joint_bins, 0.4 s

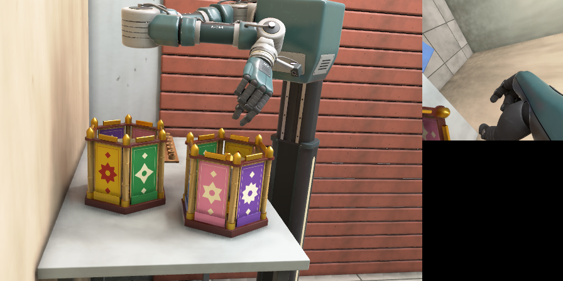R joints 85 16 -94 138 38 -103 58, 371 62 302, 38 -34 -86, 66 75 0, 25, tips 15 19 124, 15 74 125, 7 44 74, -10 40 66, -21 40 59. Torso joints 776. Base. Camera 1175 546 514, -79 -55 -28, -59 81 7

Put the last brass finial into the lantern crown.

132 125 137 88 133 154 101 67 128 128 128 128 128 128 128 128 128 128 128 128 128 128 128 128 128 128 128
